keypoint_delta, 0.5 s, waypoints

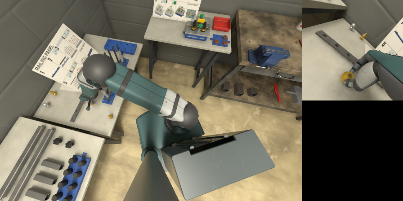R -455 781 291, 0 100 0, -95 0 32, 9, tips 15 29 124, 16 62 125, 6 44 72. Base. Camera 814, 0 93 36, 100 0 0

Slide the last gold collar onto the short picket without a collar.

R519415555491500499509500497t501512497i502489497m500500495
